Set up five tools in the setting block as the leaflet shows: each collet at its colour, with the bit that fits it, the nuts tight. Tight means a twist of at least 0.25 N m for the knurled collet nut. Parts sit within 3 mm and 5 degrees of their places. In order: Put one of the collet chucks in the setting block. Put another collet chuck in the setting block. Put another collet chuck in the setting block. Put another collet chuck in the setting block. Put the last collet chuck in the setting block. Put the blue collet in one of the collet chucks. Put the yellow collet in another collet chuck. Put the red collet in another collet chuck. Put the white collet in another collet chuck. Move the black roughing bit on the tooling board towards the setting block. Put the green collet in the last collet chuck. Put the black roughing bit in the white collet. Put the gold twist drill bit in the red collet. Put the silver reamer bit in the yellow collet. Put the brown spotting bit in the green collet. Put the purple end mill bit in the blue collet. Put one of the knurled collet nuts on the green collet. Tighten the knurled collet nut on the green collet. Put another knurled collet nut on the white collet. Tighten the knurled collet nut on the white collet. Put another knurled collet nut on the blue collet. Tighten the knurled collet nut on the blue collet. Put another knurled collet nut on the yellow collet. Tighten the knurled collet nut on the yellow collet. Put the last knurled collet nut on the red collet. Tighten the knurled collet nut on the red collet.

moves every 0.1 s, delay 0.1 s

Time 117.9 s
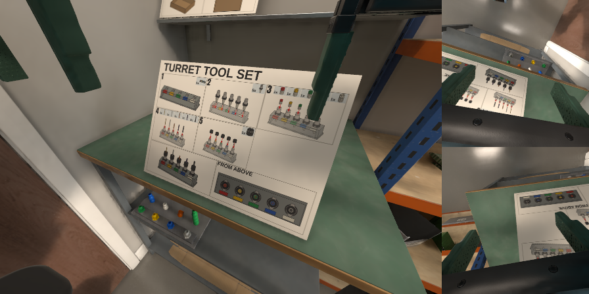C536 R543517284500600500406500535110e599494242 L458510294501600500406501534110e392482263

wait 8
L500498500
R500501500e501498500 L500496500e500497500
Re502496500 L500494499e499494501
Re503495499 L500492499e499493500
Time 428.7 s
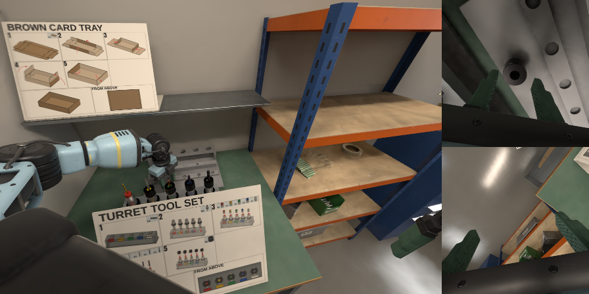C536 R594577271500600500413500550110e643553220 L444639370500600500548500587049e396560314

hold
L499513499
L498524499
L499519499
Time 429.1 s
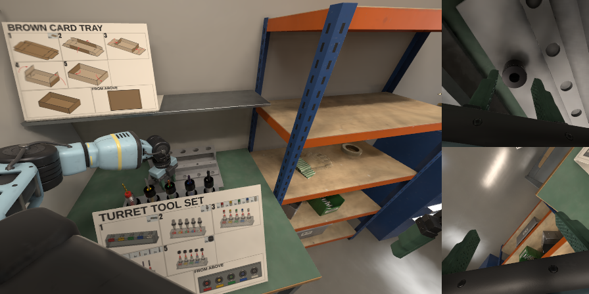C536 R594577271500600500413500550110e643553220 L444643370500600500549500587049e396560314

L500507500500500500460
L500502500500500500460
L500501499500500500460
L500500500500500500463
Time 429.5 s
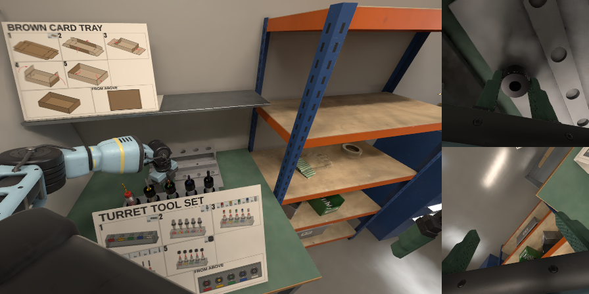C536 R594577271500600500413500550110e643553220 L443646370500600500549500587037e397563314

L500498500
L500488500
L499476499501499501500
L497464495501496503500e491482496
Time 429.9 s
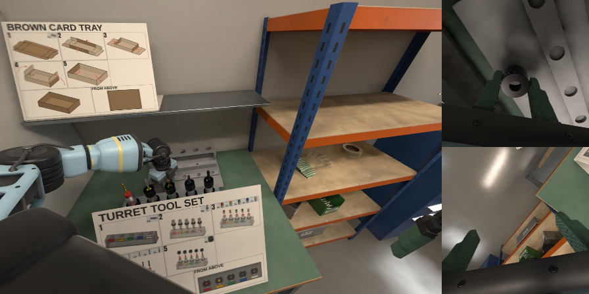C536 R594577271500600500413500550110e643553220 L443641369499600501548500588037e396561314

L496455491502494505500
L497449486502493504500
L497448482501491503500
L497445481499490500500
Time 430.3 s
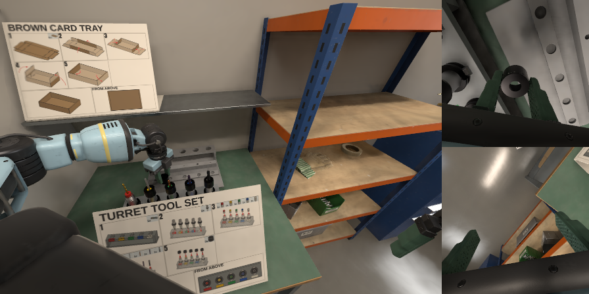C536 R594578272499600500413500550110e643553220 L442623365494600503540499592037e391554311

L497444483498490498500
L497446485498490497500
L498450486499490496500
L499458488499492497500e493487493
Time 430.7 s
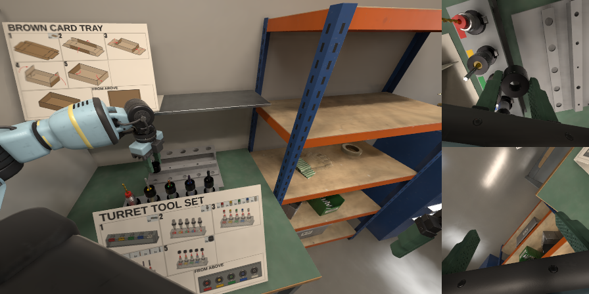C536 R594578271499600500413500550110e643553220 L441599358497600501525500597037e385548307

L499468491499494498500e497488496
L500483496499497498500
L500494499
hold
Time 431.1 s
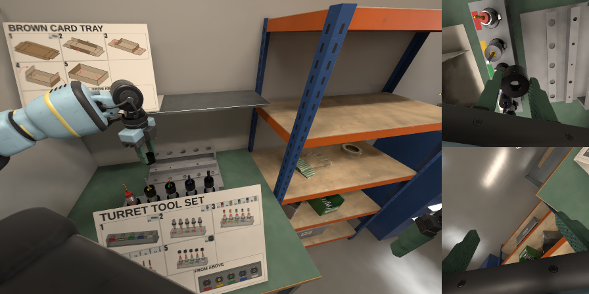C536 R594578272500600500413500550110e643553220 L441588355500600500518500598037e383543304

hold
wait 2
L501499500
hold
hold
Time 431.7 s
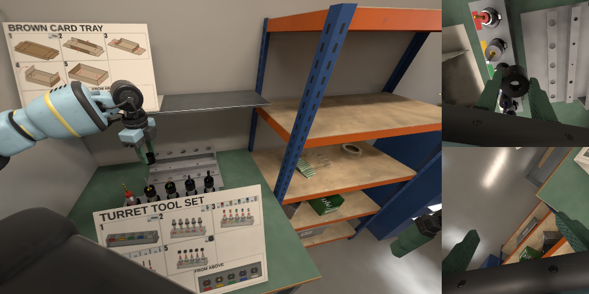C536 R594578272500600500413500550110e643553220 L441588355500600500518500598037e383544304

hold
B500498503
B499492513
B498483527
B497476539
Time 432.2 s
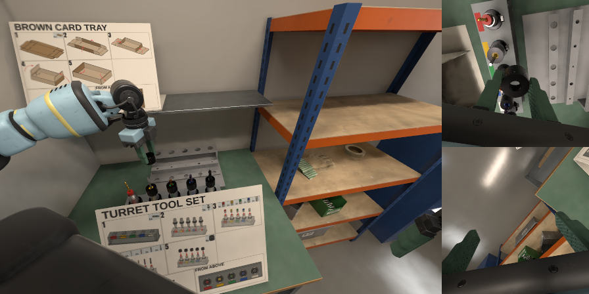C536 R594577271500600500413500550110e643553218 L441588355501600500518500598037e384543305

B497472545
B497472545
B497475539
B498482529
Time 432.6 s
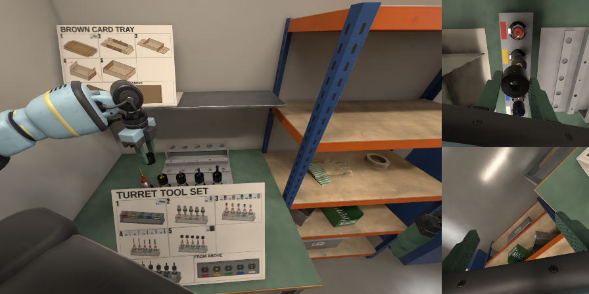C536 R594578272499600500413500550110e641553219 L441588355500600500518500598037e383544307

B499491515
hold
hold
hold
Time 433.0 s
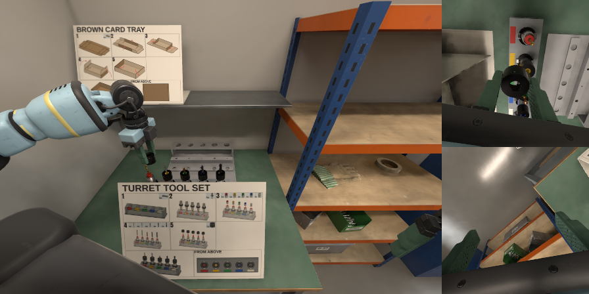C536 R594578272500600500413500550110e643553220 L441588355500600500518500598037e383544304

hold
hold
hold
hold
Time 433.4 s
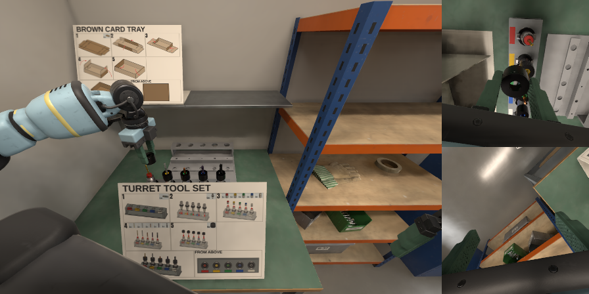C536 R594578272499600500413500550110e643553220 L441588355500600500518500598037e383544304

L498500501500498500500
L493503507500487500500
L487507513500476500500
L485509516500472500500
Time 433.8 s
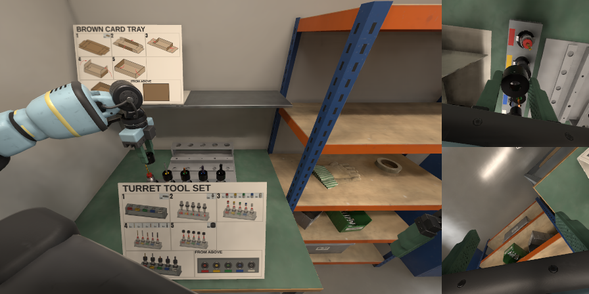C536 R594578272500600500413500550110e643553220 L439589357500600500505500600037e383544304

L485509515500474500500
L490512511500482500500
L495515506500489500500
L498510502
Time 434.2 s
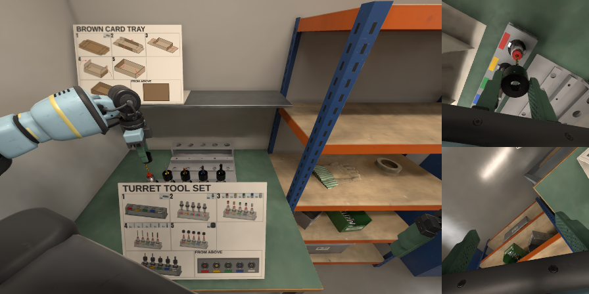C536 R594578272500600500413500550110e643553220 L433595363500600500471500596037e383546304

L499503500
hold
hold
L496505498
L492512496
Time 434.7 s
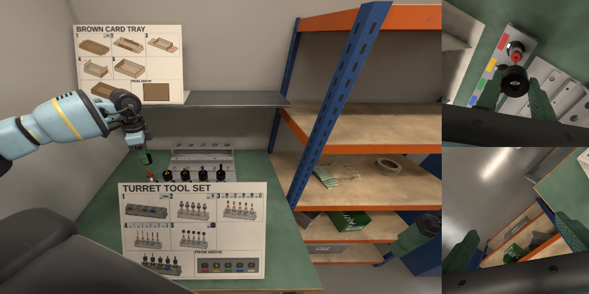C536 R594578272500600500413500550110e643553220 L433596363500600500470500595037e383546304

L493520497
L498525499
L500527500
L501526500
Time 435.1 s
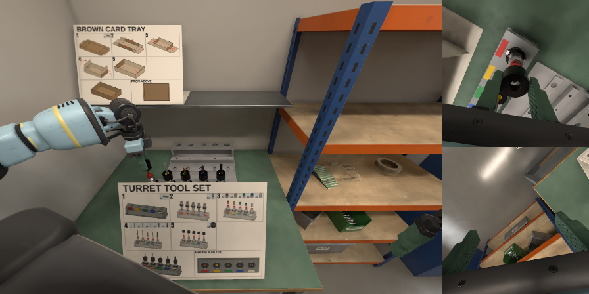C536 R594578272500600500413500550110e643553220 L431606362500600500470500595037e381549302

L500520500
L500514500
L500511500
L500509500
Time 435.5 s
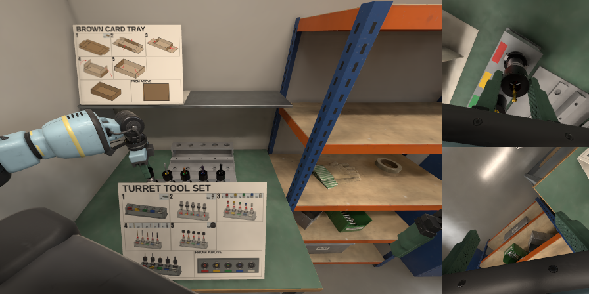C536 R594578272500600500413500550110e643553220 L431614362500600500470500595037e381551303

L500505500
L501502500500504500500
L500501500500523500500e501497501
L500502500500545500500
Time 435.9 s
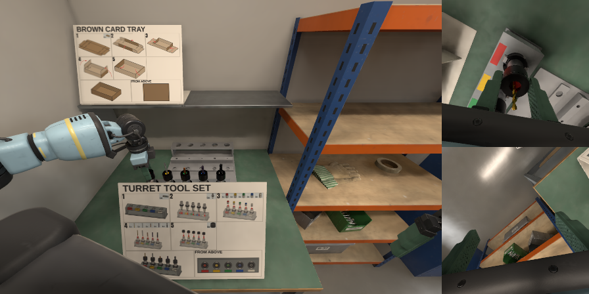C536 R594578272500600500413500550110e643553220 L431616362500600500472500596037e381551303

L500502500500555500500
L500502500500557500500
L501502500500557500500
L501502500500557500500e500498500
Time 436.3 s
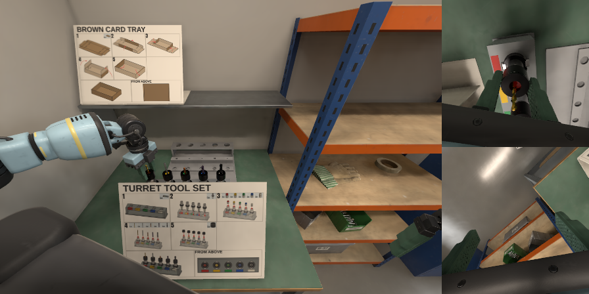C536 R594578272499600500413500550110e643553220 L431616362500600500545500589037e382551303

L500502500500557500500
L500502500500558500500
L500502499500558500500
L500502499500557499500
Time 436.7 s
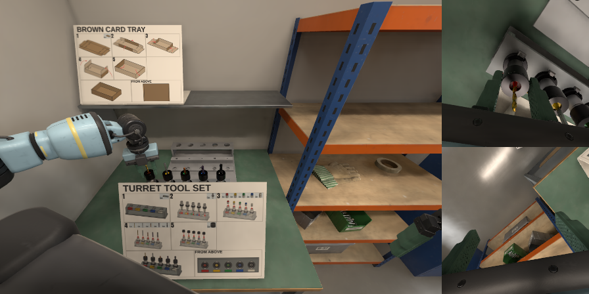C536 R594578272499600500413500550110e643553220 L431616362500600500597500524037e382551303

L500502499500557499500e499498499
L500502499500557500500
L500502499500557500500
L500502499500557499500
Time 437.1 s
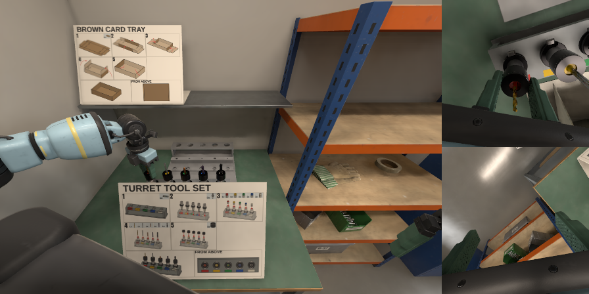C536 R594578272499600500413500550110e643553220 L431616362500600500581500442037e382551303

L500502499500557499500
L500502499500557500500
L500502499500557500500e500498500
L499502500500557500500
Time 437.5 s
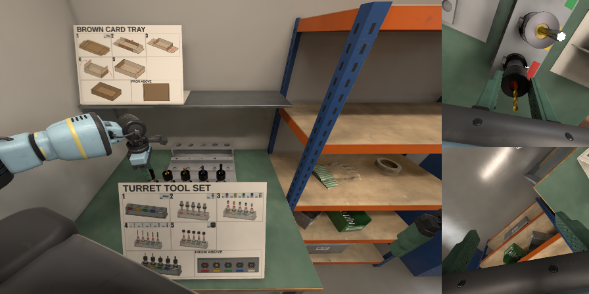C536 R594578272499600500413500550110e643553220 L431616362500600500509500400037e382551303

L499502500500557500500
L499502500500557500500
L499502500500557500500
L499502500501557500500e499498500
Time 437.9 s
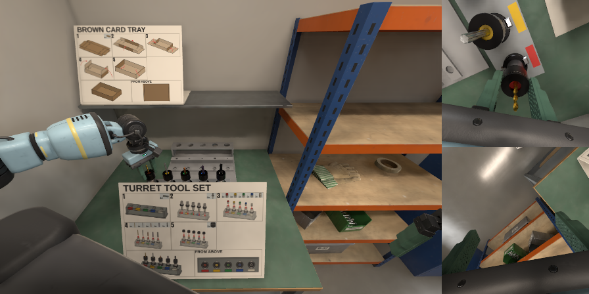C536 R594578272499600500413500550110e643553220 L431616362500600500431500428037e382551303

L499502500501557500500
L500502500500557500500
L500502500500557500500
L500502500500554500500
